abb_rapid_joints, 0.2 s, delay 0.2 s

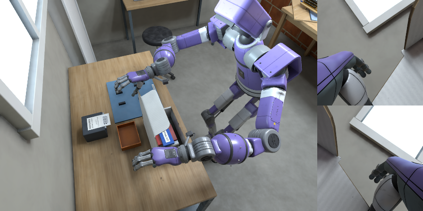R joints 93 28 -62 99 1 -66 65, 699 -64 206, 67 2 -74, 74 2 67, 80, tips 15 -1 124, 21 95 125, 4 95 125, -13 95 121. L joints 82 47 -33 78 61 -31 -2, 739 311 206, 65 -16 -74, -72 18 -67, 81, tips 15 1 124, 21 -95 126, 4 -95 125, -12 -95 122. Torso joints 401. Base. Camera 797 611 938, -23 -57 -79, -92 39 -2
T_ROB_R: MoveAbsJ [93.2,28.2,-61.6,99.2,0.6,-66.0,64.7], vmax, fine, tool0;
T_ROB_R: g_MoveTo 80.4;
T_ROB_R: Set_thumb [14.7,-0.7,124.2];
T_ROB_R: Set_index [21.0,94.8,125.4];
T_ROB_R: Set_middle [4.2,94.6,125.3];
T_ROB_R: Set_ring [-12.5,95.4,121.2];
T_ROB_L: MoveAbsJ [81.7,47.0,-32.6,77.7,60.6,-30.9,-2.2], vmax, fine, tool0;
T_ROB_L: g_MoveTo 80.9;
T_ROB_L: Set_thumb [15.0,1.1,124.4];
T_ROB_L: Set_index [21.0,-94.8,125.5];
T_ROB_L: Set_middle [4.0,-94.7,125.2];
T_ROB_L: Set_ring [-12.5,-95.3,121.6];
Set_torso [400.9];
Set_base [0.0,0.0,0.0];

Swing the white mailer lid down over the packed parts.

T_ROB_R: MoveAbsJ [91.8,27.3,-61.7,105.8,-1.5,-73.5,65.3], vmax, fine, tool0;
T_ROB_R: g_MoveTo 80.7;
T_ROB_R: Set_thumb [15.2,-0.8,124.3];
T_ROB_R: Set_middle [4.2,94.8,125.3];
T_ROB_R: Set_ring [-12.6,95.2,121.2];
T_ROB_L: MoveAbsJ [75.2,51.1,-29.0,89.0,53.6,-33.0,7.8], vmax, fine, tool0;
T_ROB_L: g_MoveTo 81.0;
T_ROB_L: Set_thumb [15.0,0.7,124.4];
T_ROB_L: Set_index [20.9,-94.2,125.5];
T_ROB_L: Set_middle [4.1,-94.3,125.2];
T_ROB_L: Set_ring [-12.4,-94.9,121.6];
Set_base [0.2,0.2,0.0];
